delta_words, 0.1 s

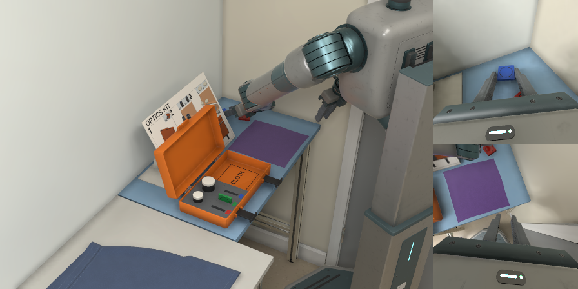R 411 1194 1873, -24 91 35, 83 0 56, 30. L 46 1319 2104, -58 57 58, 70 0 71, 53. Base. Camera 1337, 0 58 82, 100 0 0

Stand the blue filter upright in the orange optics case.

R right 0 tipaway 0 L right 0 tipaway 0 close 13 B500500500
